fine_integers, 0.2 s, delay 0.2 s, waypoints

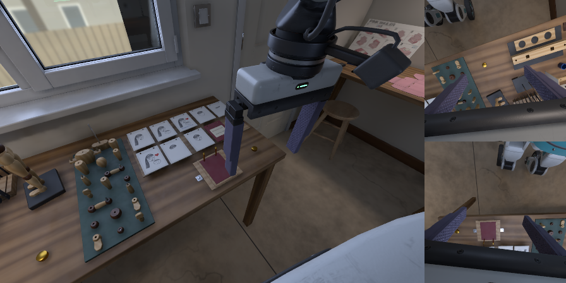R 308 -206 318, 0 0 -100, 0 100 0, 128. L 387 415 318, 0 0 -100, 0 100 0, 128. Base. Camera 142 -32 571, 66 -27 -70, -38 -92 0
30781,-20592,31834,2,31372,43,12800,38686,41517,31811,-25,31382,29,12800,0,0,0

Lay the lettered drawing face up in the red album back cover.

31080,-20508,31768,4,31410,24,12800,38931,41569,31661,-21,31408,3,12800,8008,273,582
